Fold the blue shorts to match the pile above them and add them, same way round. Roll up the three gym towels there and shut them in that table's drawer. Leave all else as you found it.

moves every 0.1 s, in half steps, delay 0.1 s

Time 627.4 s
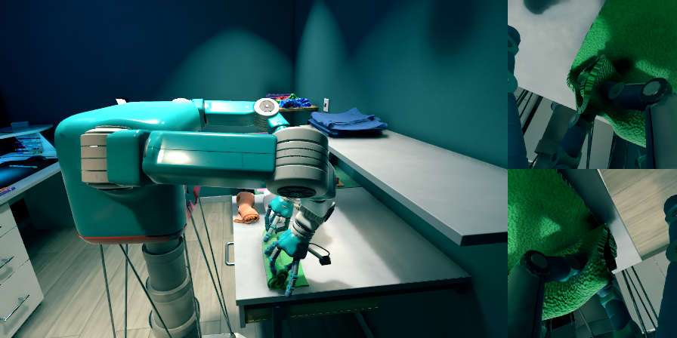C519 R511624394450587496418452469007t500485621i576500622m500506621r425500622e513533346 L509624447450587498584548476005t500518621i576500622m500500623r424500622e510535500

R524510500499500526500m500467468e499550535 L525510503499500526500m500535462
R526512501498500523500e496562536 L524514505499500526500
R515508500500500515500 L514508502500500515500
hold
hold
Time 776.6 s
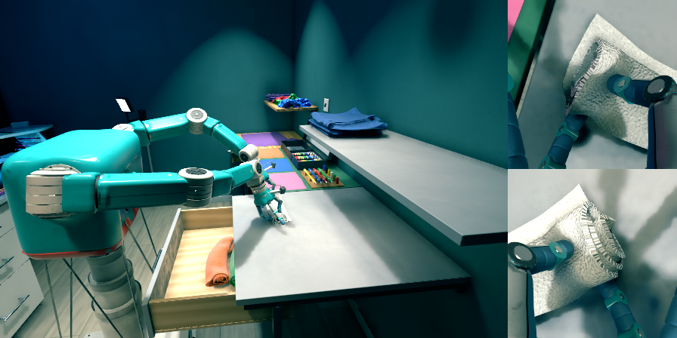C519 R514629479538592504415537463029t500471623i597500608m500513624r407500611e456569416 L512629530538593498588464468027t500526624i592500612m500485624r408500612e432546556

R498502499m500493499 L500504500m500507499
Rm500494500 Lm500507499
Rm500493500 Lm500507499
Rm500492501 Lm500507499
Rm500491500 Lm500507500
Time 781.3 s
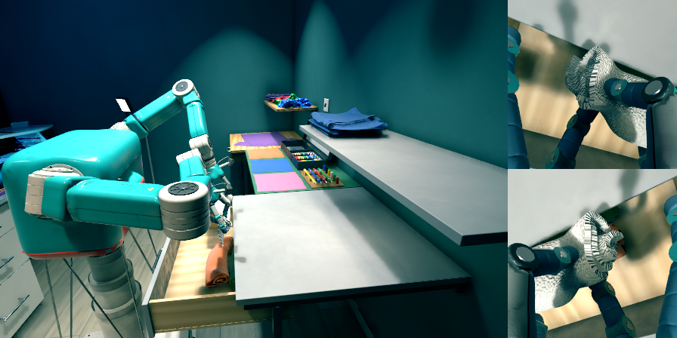C519 R465609437529596504412528461009t500476621i575500622m500498622r420500620e462560364 L462610488529596500591473470009t500522622i576500622m500500621r425500622e427514543

R471538491499500506500 L471540491500500504500
R476538491500500504500 L476538491500500504500m500532467
R483538494 L482538496500500504500
R489538499499500502500 L491536500
R493538501498500504500 L493536501499500502500e513524491
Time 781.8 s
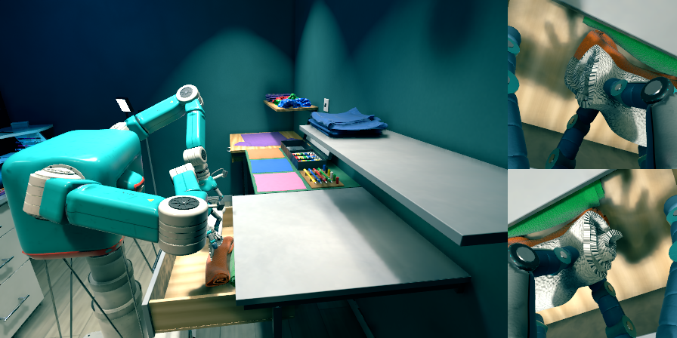C519 R458620434525597503411524460009t500477621i575500622m500499622r420500620e461567362 L455621486525597500592476470009t500521622i576500622m500499621r425500622e432521539

R496528498 L494528499
R496512498 L496512500
hold
L498498499
hold
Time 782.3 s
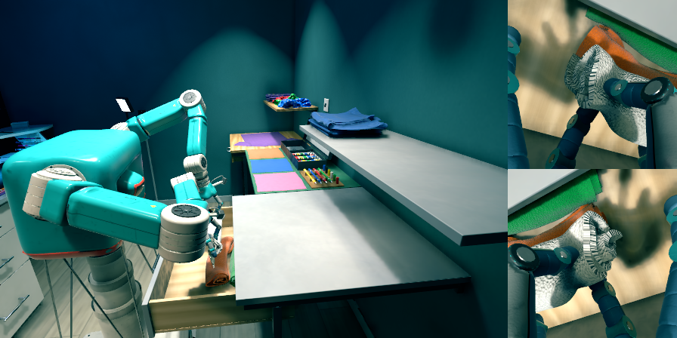C519 R457627434524597503411523460009t500477621i575500622m500499622r420500620e460571362 L454627486524597500593477470009t500521622i576500622m500499621r425500622e434525538

hold
hold
hold
hold
hold
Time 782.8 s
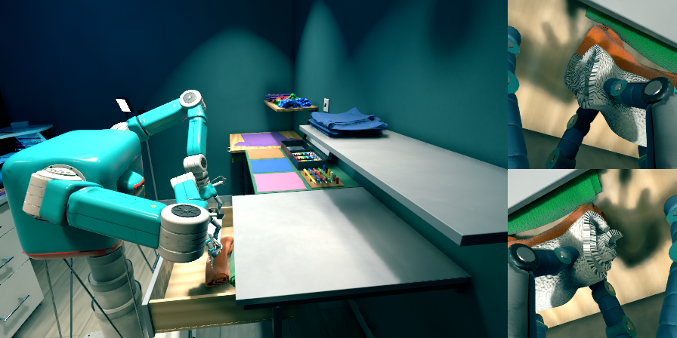C519 R457627434524597503411523460009t500477621i575500622m500499622r419500620e460571362 L454627485524597500593477470009t500521622i576500622m500499621r425500622e434525538

hold
hold
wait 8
R496508500 L497508501501498503500
R494520499501500503500 L496518500
R494524499 L494522499
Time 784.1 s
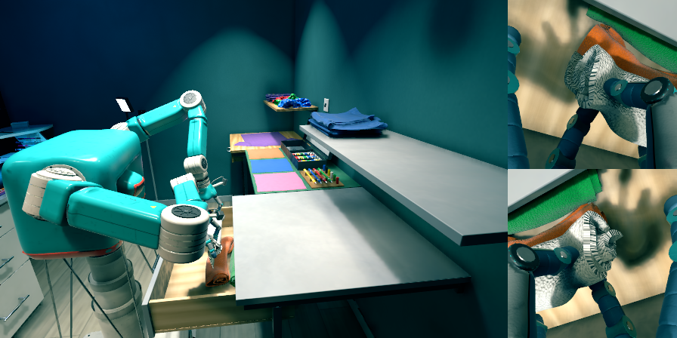C519 R457628434523597503411523460009t500477621i575500622m500499622r419500620e460571362 L454629486523597500593478470009t500521622i576500622m500499621r425500622e434526537

R494522499501500503500t500525486 L494522499499500502500
R487526500 L487526500
R480530500499500502500 L480530500499500502500
R478532499500500504500 L478532499501498503500e510524487
R478532499 L478532499500498504500
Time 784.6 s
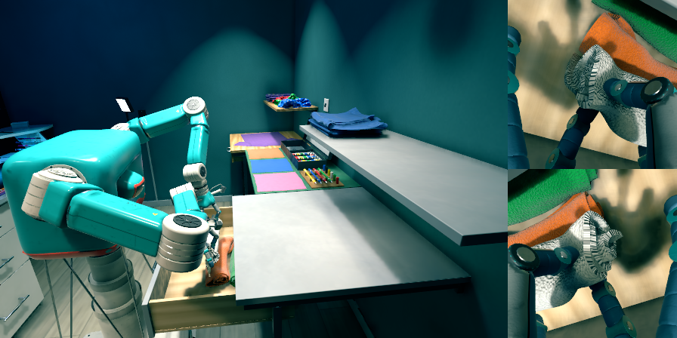C519 R454637434521598503411520460009t500477621i575500622m500499622r419500620e459576362 L451637485521598500593480470009t500521622i576500622m500499621r425500622e437532537

R479534497499500502500 L478532499
R478532499499500502500 L478532501499500502500
R477530498498500504500 L476530500501500503500
R475526497500500504500 L475528497501500503500
R472526498 L472528498500500504500m500532466
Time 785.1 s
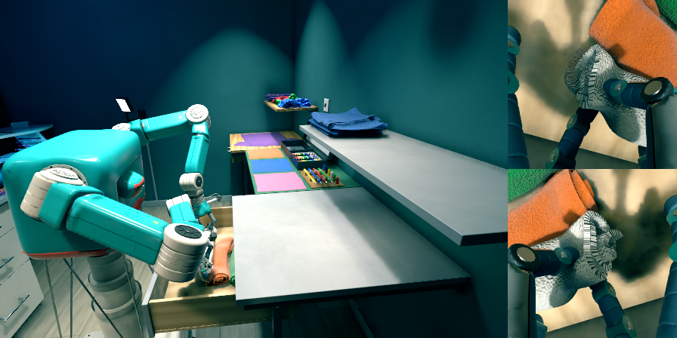C519 R448646433518598502410518460009t500477621i575500622m500499622r419500620e457583363 L445646485518598500594483471009t500521622i576500622m500499621r425500622e439540535

R471528500499500502500 L471526500e504524491
R474528499498500504500 L474526499
R477526498 L477526498499500502500
R480522500501500503500m500466463 L480524500500498504500
R485520500 L485520500
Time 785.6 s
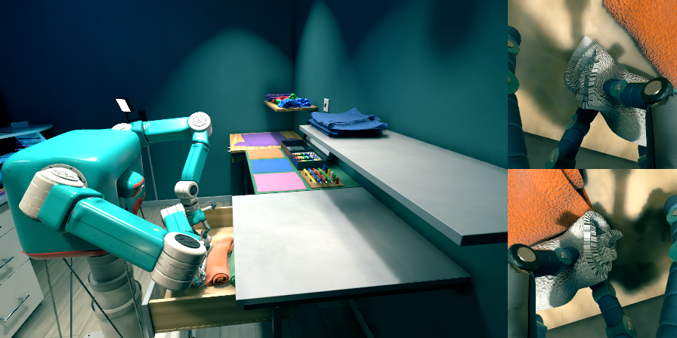C519 R441654433516599502410515460009t500477621i575500622m500499622r419500620e455589364 L439654485515599500594485471009t500521622i576500622m500499621r425500622e441548533

R487518499499500502500 L487518499
R487518499499500502500 L487518500
R487518499499500502500 L487518500499500502500
R487516499 L489516499
R491508500 L492510498
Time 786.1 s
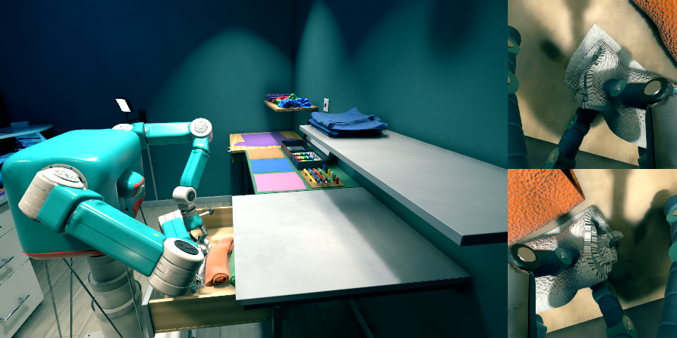C519 R438660433514599502409514460009t500477621i575500622m500499622r419500620e453593365 L435660484514599500595487471009t500521622i576500622m500499621r425500622e441554533

R496502500
R498500499499500502500
hold
hold
R504500500502500496500 L504500502502500496500
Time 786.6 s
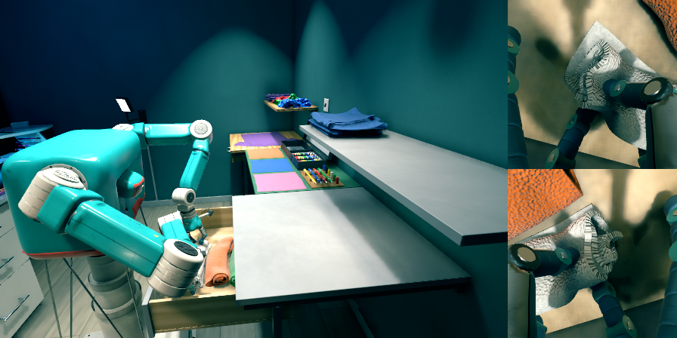C519 R437661433514599502409513460009t500477621i575500622m500499622r419500620e453594365 L435661484514599500595487471009t500521622i576500622m500499621r425500622e441556533

R511502501502500490500 L510502502500500491500e501504494
R512504499501500489500 L513504501501502489500e502504496
R512504499501500489500 L513504501501502489500e500510500
R513502500501500489500 L513502501500500491500e499510502
R513502500502500492500 L513502501500498491500
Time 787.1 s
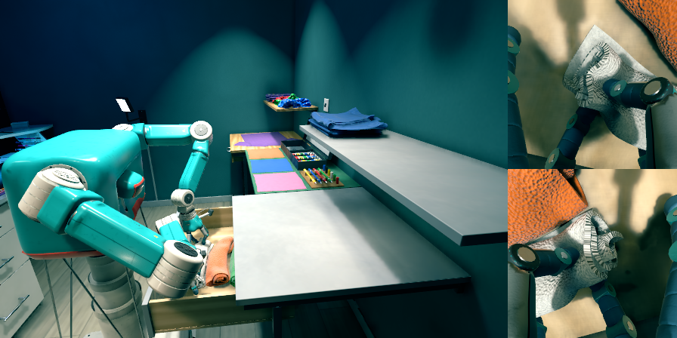C519 R440662433522597503411522460009t500477621i575500622m500499622r419500620e453595365 L437662484522598500593479470008t500521622i576500622m500499621r425500622e441557532

R512500499502500492500 L513502501500498491500
R512500499500500491500 L513502501501500494500
R511502501500500491500 L512502503501500494500
R511502501501502494500 L512500503500500491500
R507500499 L508500502m500532467
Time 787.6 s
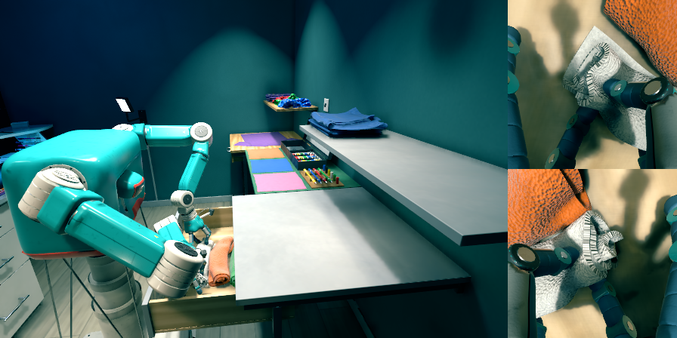C519 R443662433529595504413529460009t500477621i575500622m500499622r418500620e452595365 L440662485529596499591472470008t500521622i576500622m500499621r425500622e441559533

hold
Rm500467464
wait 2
R503498499498498499500r496500498 L501498503
R504494497t500518491i504500498m500477477 L501496503t500480488i504500498m500522479r496500498
R504494497t500498500i513500493m500504496r492500494 L503494504t500501498i511500494m500494497r488500494
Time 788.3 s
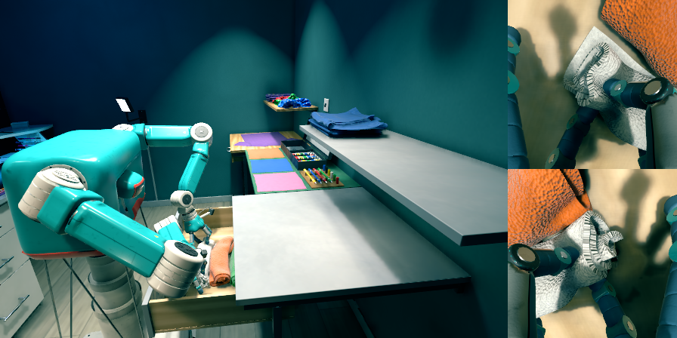C519 R444662433530595504413529460009t500477621i575500622m500499622r417500619e453595365 L441662485530595499591471470009t500521622i576500622m500499621r425500622e441559533

R504494497499500497500t500480502i519500488m500536502r488500491 L503494504t500521501i514500491m500461503r486500492
R502492496499498497500t500476502i514500491m500541502 L501494503501502498500t500526501i511500493m500455502r485500489
R501492498t500477501i509500493m500547499r493500494 L499492502t500526501i511500492m500456500r490500492
R500492500t500488500i505500496m500526499 L500492500t500515499i508500494m500479499r492500493
R498492499t500498500m500510499 L500492500t500503500m500494500
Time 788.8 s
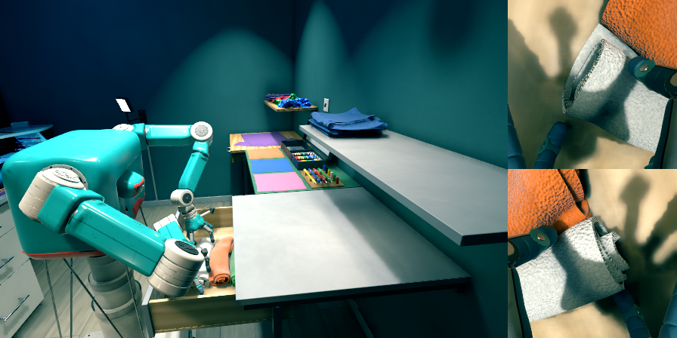C519 R445661433531595504414530459078t500452623i594500610m500544623r405500609e453594365 L441661486531595499590470469081t500549623i592500612m500454623r408500612e441558534

R498492499499500502500t500502500 L499492502499500502500t500497500m500502500r497500497
R498492499t500503500m500498500 L497492501i501500499r497500497
R498494499 L498492499t500497500i501500499
R498494499 L500494500
R498492499502498501500 L499494502
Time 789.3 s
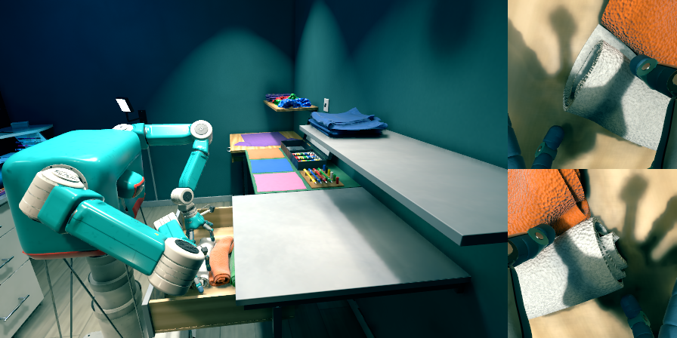C519 R444659432530595504414529458081t500453623i597500608m500547623r404500608e453593365 L441659486530595499591471469081t500547623i596500609m500453623r407500611e441557534

R499492497 L498492504501502503500
R499494497499500502500 L497492501e501490494
R498494499 L497494501e501492494
hold
R498496499
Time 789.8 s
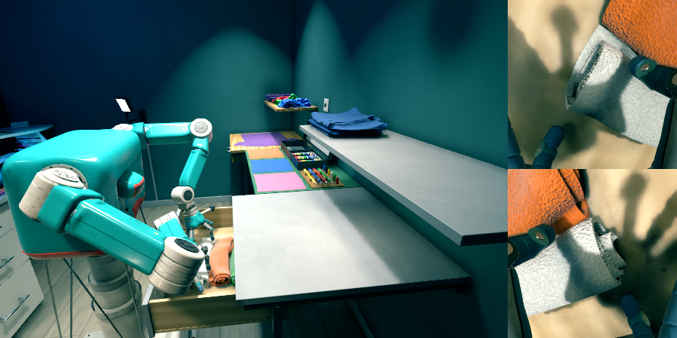C519 R444658432529596504414528458081t500453623i597500608m500547623r404500608e454592364 L441658486529596499591472468080t500547623i596500608m500453623r407500611e441554534

hold
hold
R498478499t500504500m500495500 L500476500
R499458497 L500456500
R499450497t500505500m500495500 L497448501
R499450497503500499500t500505500m500495500 L498448504498500499500e494452508
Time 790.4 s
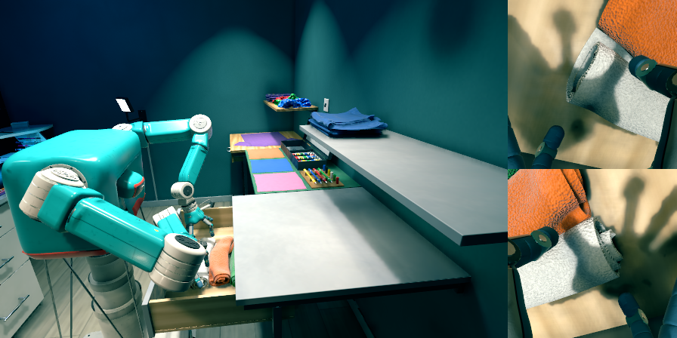C519 R444652432529595504414528458074t500456623i597500608m500543623r404500608e455589364 L441652486529596499591472468080t500547623i596500608m500453623r407500611e440550535

R503446499505508494500t500505500m500495500 L503438517498494495500e487442523
R510440498507518486500t500505500m500495500 L507428532497488492500e479442541
R512438499507522481500t500505500m500495500 L510424540497486492500e472436546
R512440499508522479500t500505500m500495500 L510428540497488492500e467438546
R511452496509522480500t500505500m500495500 L509436537498492490500e465448546
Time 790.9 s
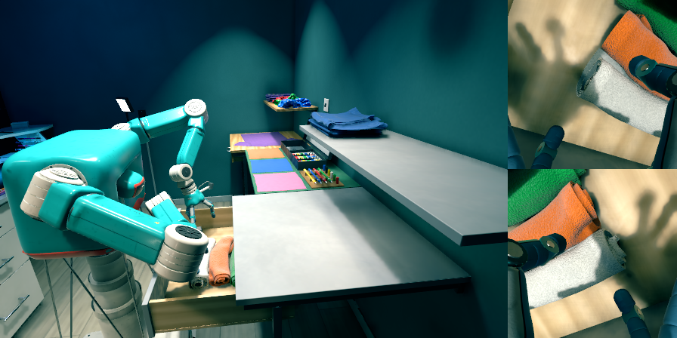C519 R447637431540591505413540471059t500464623i597500608m500537623r404500608e457584364 L443634494535594499591466476080t500547623i596500608m500453623r407500611e436535543

R509464495511522481500t500505500m500495500e507492514 L510444536498494490500e468456540
R508468497511522481500t500505500m500495500e510480520 L511446534498494490500
R507470499509520480500t500505500m500496500e514474526 L510450531499496493500
R504480500506514487500t500505500m500496500e509484519 L504470520500498496500
Rt500505500m500496500
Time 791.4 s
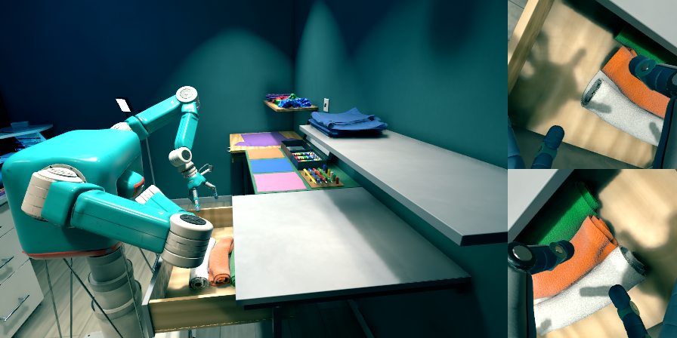C519 R450628431557582504418557492045t500472623i597500608m500530623r404500608e460580369 L446620503542591499589459482080t500547623i596500608m500453623r407500611e426522555

Rt500505500m500496500
Rt500505500m500496500
R498498499t500505500m500496500
Rt500505500m500496500
Rt500505500m500496500
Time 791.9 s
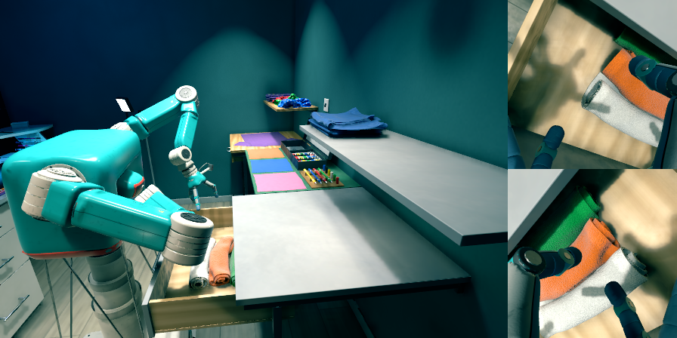C519 R450627430557582503418557494031t500480623i597500608m500524623r404500608e460579369 L446620503542591500589458482080t500547623i596500608m500453623r407500611e425521555

Rt500505500m500496500
Rt500505500m500496500
Rt500505500m500496500
Rt500505500m500495500
Rt500505500m500495500
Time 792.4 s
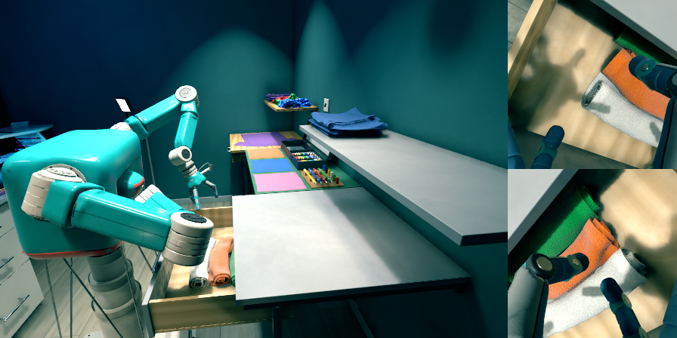C519 R450628430557582503418557494018t500487623i597500608m500519623r404500608e460579369 L446620503542591500589458482080t500547623i596500608m500453623r407500611e425521555

Rt500505500m500495500
Rt500505500m500495500
Rt500505500m500495500
Rt500505500m500495500
Rt500503500m500495500
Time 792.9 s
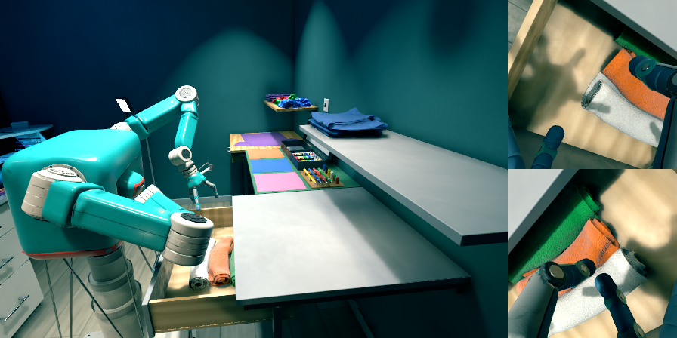C519 R450628430557582503418557494004t500495623i597500608m500512623r404500608e460579369 L446620503542591500589458482080t500547623i596500608m500453623r407500611e425521555

Rm500495500 B496500500
Rm500494500 B485500500
Rm500494499 B472500500
Rt500509495i499500501m500487493r502500502 B460500500
Ri494500505m500487492r505500504 B450500500
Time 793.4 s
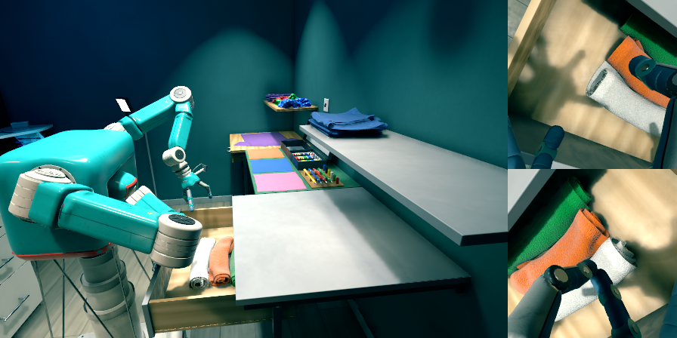C519 R441628429557582503418557494000t500496624i597500608m500507624r404500608e453579368 L437620502542591500589458482080t500547623i596500608m500453623r407500611e418521554

Rt500504498i494500505m500495497r505500504 B443500500
Rr505500504 B441500500
Rt500503498i497500502m500495497r505500504 B443500500
Ri497500502r505500503 L502498501 B448500500
Rt500503497i497500502 B458500500
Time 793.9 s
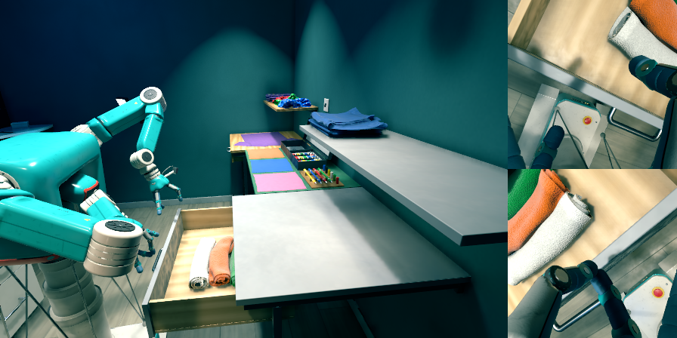C519 R411627424557582503418558494000t500497624i590500614m500507624r411500614e424579363 L407620497542591500589458482080t500547623i596500608m500453623r407500611e389521549

Ri497500502r502500501 B469500500
Rm500495497 B483500500
hold
Rm500496497
hold
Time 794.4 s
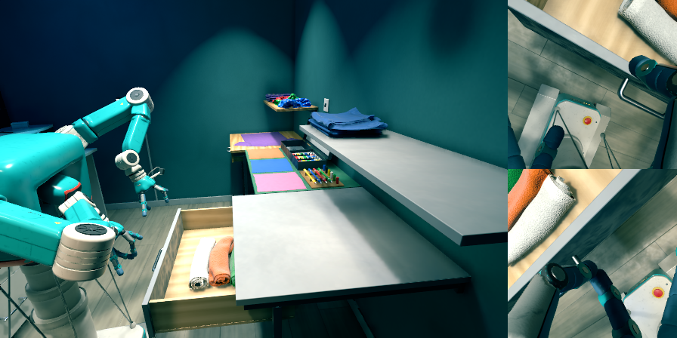C519 R400628422557582503418557494000t500496623i587500616m500506623r414500616e410579361 L397620495542591500589458482080t500547623i596500608m500453623r407500611e375521547

hold
hold
hold
hold
Rt500503499m500496498
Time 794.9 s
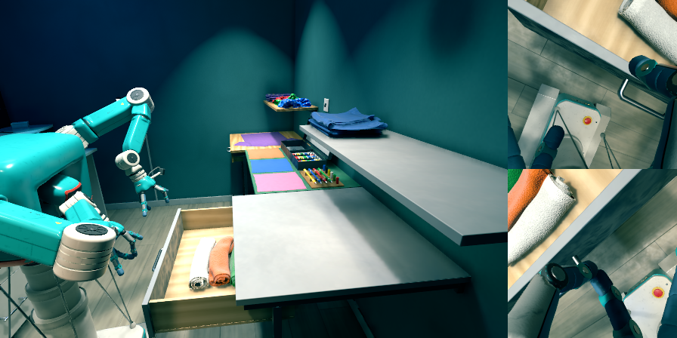C519 R400628422557582503418557494000t500497623i587500616m500507623r414500616e410579361 L397620495542591500589458482080t500547623i596500608m500453623r407500611e375521547

hold
Rt500502498
R499510502500500496500e500502509
R501528507501500487500e503502526
R501540512503500484500e500512533
R503544512504500482500e495526531
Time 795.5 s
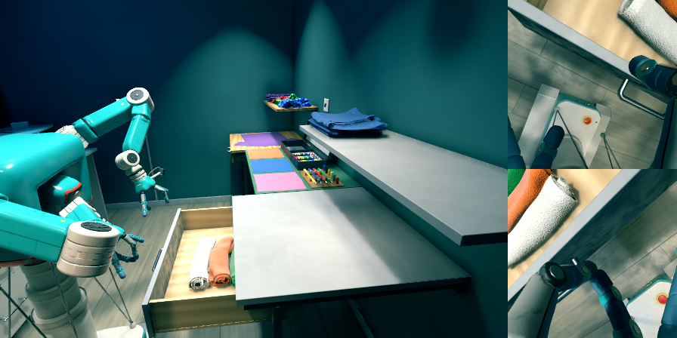C519 R401632423562578504422562494000t500496622i587500616m500506623r414500616e411579364 L397620495542591500589458482080t500547623i596500608m500453623r407500611e375521547

R503544512502502481500
R507544514502500481500
R510542516502500481500
R512544517501500483500
R512536512500500485500
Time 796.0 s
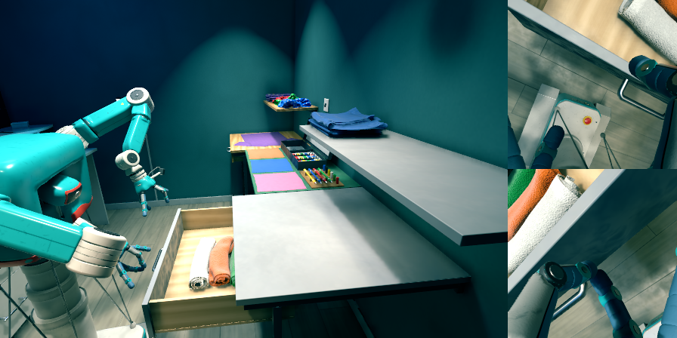C519 R403644427575566505434575496000t500496622i587500616m500506623r414500616e409587372 L397620495542591500589458482080t500547623i596500608m500453623r407500611e375521547

R515522505501500487500
R517514501501500489500
R518512500500500491500
R517508501501500494500
R517504501501500494500
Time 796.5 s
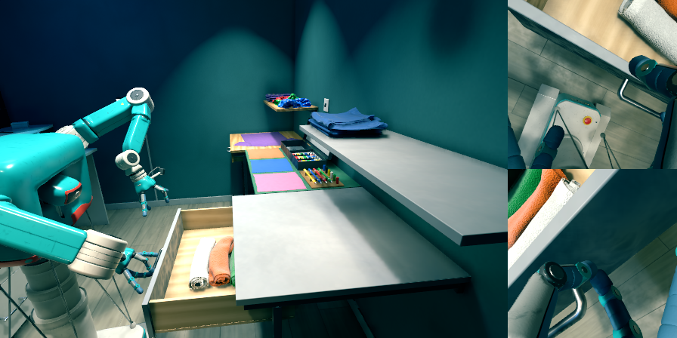C519 R408650429582558505443582496000t500496622i587500616m500506623r414500616e407591375 L397620495542591500589458482080t500547623i596500608m500453623r407500611e375521547

R517500501
R515498500500500496500
R518498500501500494500
R522498501501500494500e498502490
R529500500501500494500t500506496m500488492r499500500e497502488
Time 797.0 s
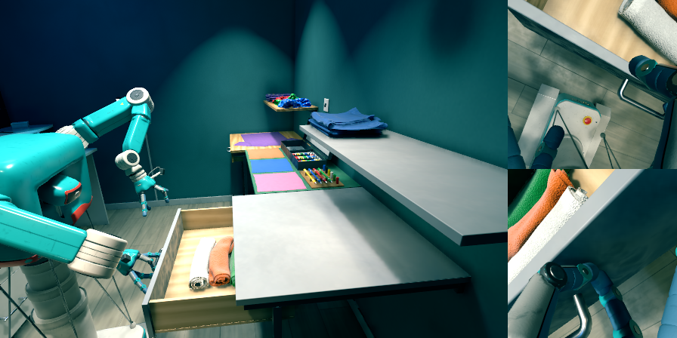C519 R413651429584554506447584496000t500499620i587500616m500508623r414500616e407591374 L397620495542591500589458482080t500547623i596500608m500453623r407500611e375521547

R533502500502500492500t500513490m500473478r501500501
R539502501501500489500t500520484i496500502m500466468r504500503
R547500502501502487500t500517488i495500503m500470475
R554498503500502485500t500514492m500475482r504500502
R554500503500500485500t500494504i512500491m500498501r488500491
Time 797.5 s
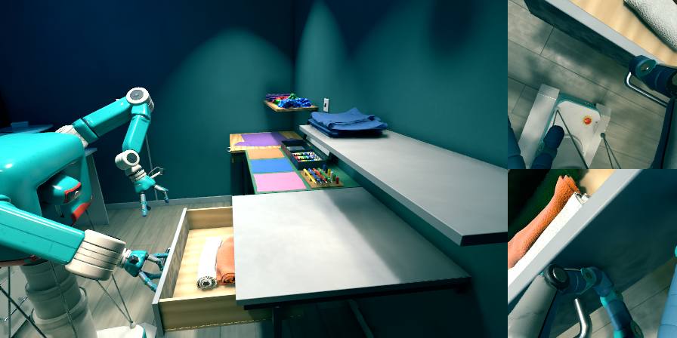C519 R421651430588546506454589497000t500502619i583500618m500508622r416500618e407591373 L396620495542591500589458482080t500547623i596500608m500453623r407500611e375521547

R555500501500500485500
R555500501500502485500t500495503m500495500
R555498501500502485500t500501499i504500497m500489493r497500497
R555498501500500485500t500512491i498500502m500474480r501500501
R555498501500500485500t500522482i496500503m500463465r505500504
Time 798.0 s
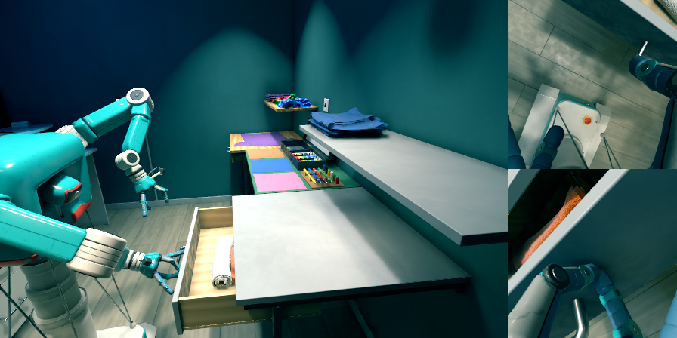C519 R434652430594535507465594498000t500500620i595500609m500508624r405500610e407590374 L397620495542591500589458482080t500547623i596500608m500453623r407500611e375521547

R555494501501502483500t500523481i495500504m500462463r505500504
R553494500502502486500t500520483i495500504m500462464r505500504
R553496500501500487500i495500504r505500504
R550496501500500487500i494500504r506500504
R550496501500502485500i494500504m500462463r506500504
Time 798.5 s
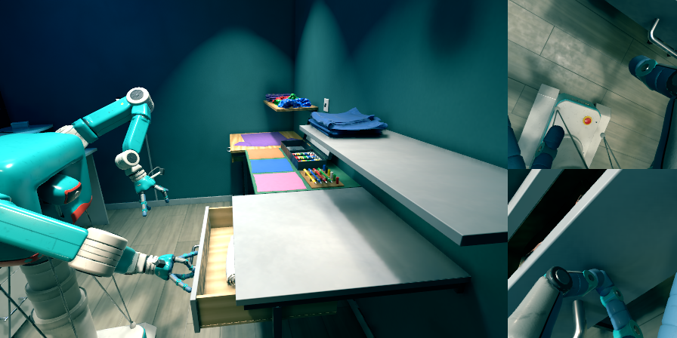C519 R446652431597523507477597498000t500504618i588500615m500508623r411500615e407591375 L397620495542591500589458482080t500547623i596500608m500453623r407500611e375521547

R550496501501502487500i494500503
R550496501501502487500i494500503r504500503e500500515
R548496501500502487500t500512489i494500503m500469474r506500503
R551496500500500487500t500506494i494500503m500476483r506500503
R551496500501500487500t500499498i494500503m500486491r506500503
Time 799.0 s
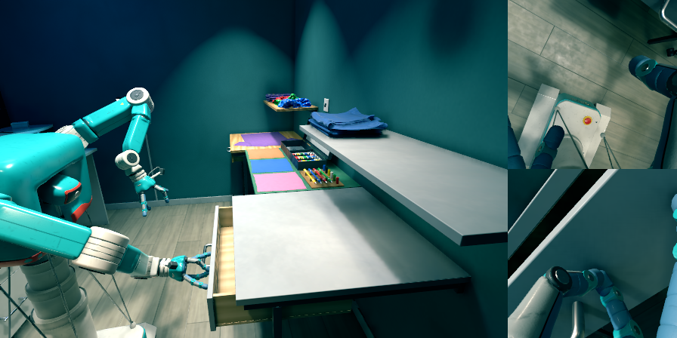C519 R457652432599513507487599499000t500503618i579500620m500508623r420500620e406592379 L397620495542591500589458482080t500547623i596500608m500453623r407500611e375521547

R551496500501502487500t500493502i494500503m500497498r506500503
R545496499501502489500i498500501r501500500
R536494499500502491500i505500498r496500498
R529494498501502494500i508500496m500498500r493500496
R528494497501500494500i509500496m500498500r493500496
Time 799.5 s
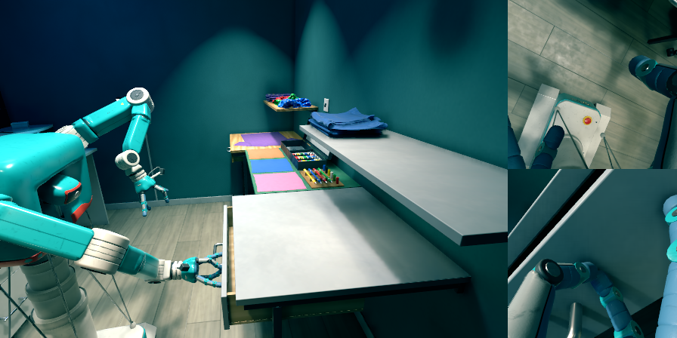C519 R466653433600504507496600500000t500496620i577500621m500507622r422500621e404595383 L397620495542591500589458482080t500547623i596500608m500453623r407500611e375521547

R524494496i507500496r494500496
hold
R511492496i502500498r497500498
Rt500501500i502500499
hold
R511492496
R515492496
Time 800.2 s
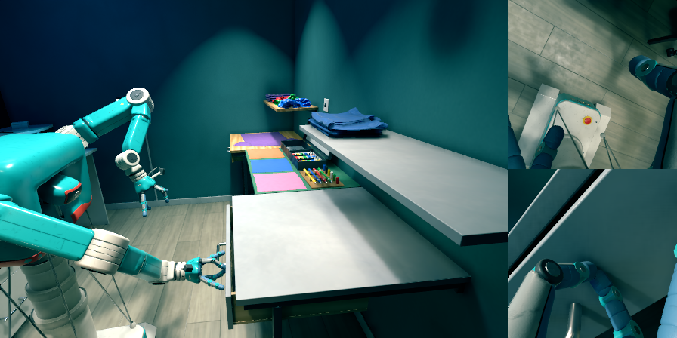C519 R469653433600503508497600500000t500496620i586500616m500506622r415500617e404596384 L397620495542591500589458482080t500547623i596500608m500453623r407500611e375521547

R519492498i501500499m500498500
R519492498
R519492498
R519492498i499500500
R517492497
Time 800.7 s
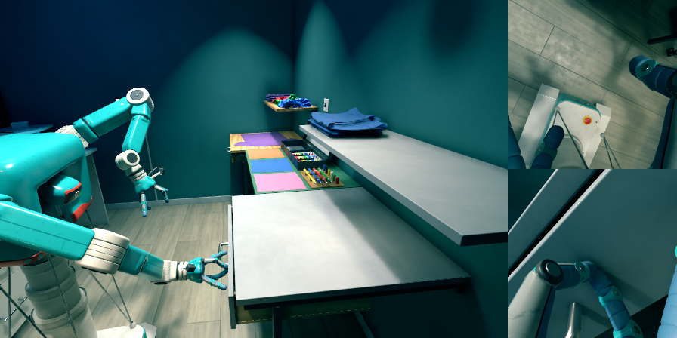C519 R471653433600503508497600500000t500496621i587500616m500506622r415500616e403596384 L397620495542591500589458482080t500547623i596500608m500453623r407500611e375521547

R517492497
R519492498
R520492496i501500500
R517492497
R517492497
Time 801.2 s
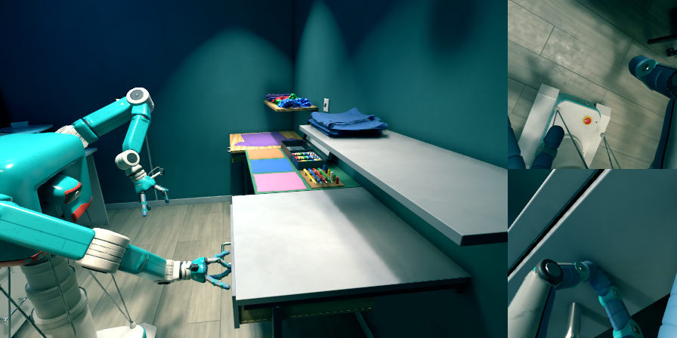C519 R473653433600503508497600500000t500496621i586500616m500506622r415500616e403597385 L397620495542591500589458482080t500547623i596500608m500453623r407500611e375521547

R519492498
R520492496
R518492495
R517492497
R517492497
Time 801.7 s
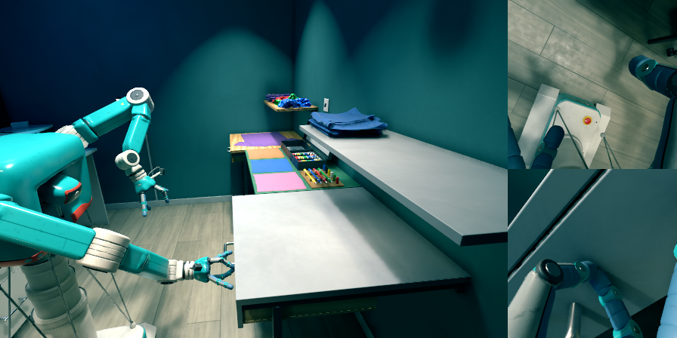C519 R476653434600503508497600500000t500496621i587500616m500506622r415500616e403597386 L397620495542591500589458482080t500547623i596500608m500453623r407500611e375521547

R519492498
R520492496
R517492497
R521492497t500507496m500491495r498500499
R524492496t500518488i499500500m500477482r499500500
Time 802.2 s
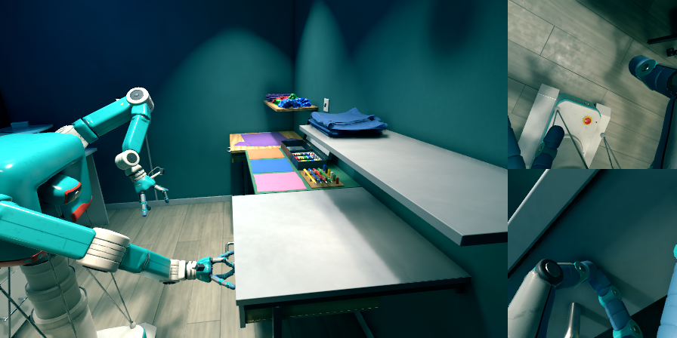C519 R477653434600503508497600500000t500495621i587500616m500505621r415500616e402597387 L396620495542591500589458482080t500547623i596500608m500453623r407500611e375521547

R500498500500500500500t500525480i497500502m500467468r503500502
Ri495500503m500467469r505500503
Ri494500503
Rt500523481i495500503r505500503
Ri495500503m500466467r505500503
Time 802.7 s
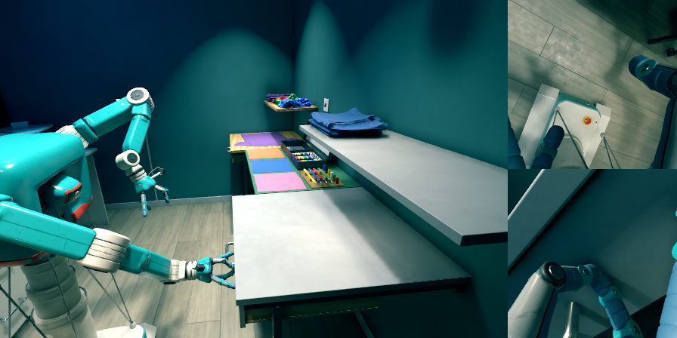C519 R478653434600503508497600500000t500499619i582500619m500505621r417500618e402598387 L397620495542591500589458482080t500547623i596500608m500453623r407500611e375521547

Rt500523482i495500502m500465467
R498496499t500522482i497500501m500466468r502500501
R477494498499500502500t500508492i504500498m500480483r496500498
R453494496500502504500t500481502i512500493m500511499r488500492
R443492495499502506500t500459503i515500491m500535502r487500491
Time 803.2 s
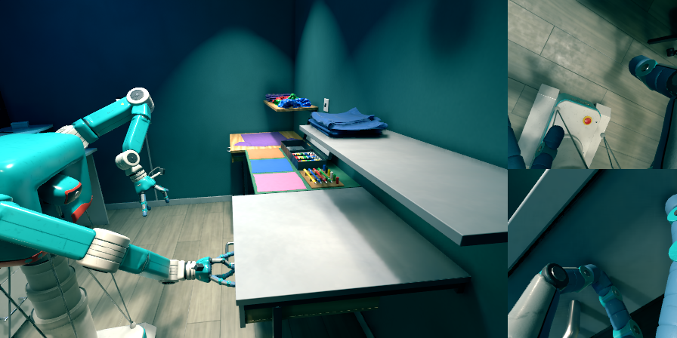C519 R476653434600504508496600499000t500499620i577500621m500506622r421500621e403597386 L397620495542591500589458482080t500547623i596500608m500453623r407500611e375521547

R443490495499500506500t500458503i513500491m500543504r490500493
R449482492500500509500t500470500i510500493r491500493
R453476487499500513500t500487499i506500495e519468474
R454472485498500514500
R454472485498500514500t500499500m500502499
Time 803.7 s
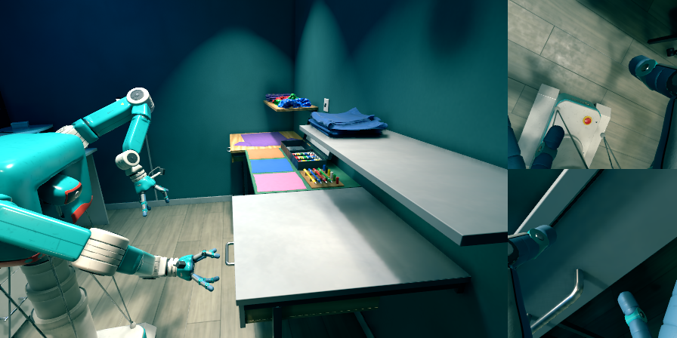C519 R461650432599512507488599499079t500453623i595500610m500546624r405500610e407591378 L397620495542591500589458482080t500547623i596500608m500453623r407500611e375521547

R454472485500502515500
R456470486500502513500t500501500
R462468487500500513500
R467468487500500515500m500499500
R469466486498500514500
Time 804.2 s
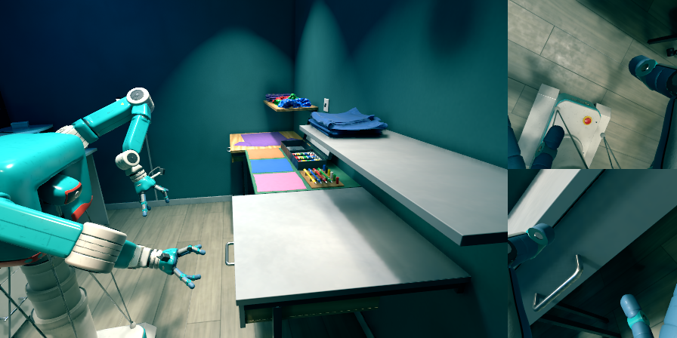C519 R449643428596526506474596499082t500452623i596500609m500547623r404500609e410583370 L397620495542591500589458482080t500547623i596500608m500453623r407500611e375521547

R471466486498500514500
R471466486498500514500
R470468488500500513500
R481480493500500509500
R495492497
